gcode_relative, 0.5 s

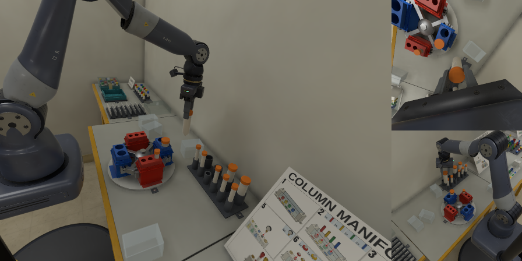R 551 -17 1048, 0 -1 -100, 72 69 0, 33. Base. Camera 195 -583 1363, 50 70 -50, 85 -50 15

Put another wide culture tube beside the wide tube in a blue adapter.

G91 G1 X-68.8 Y49.3 Z3.0 A-0.1 B0.1 C-11.9 S27.5
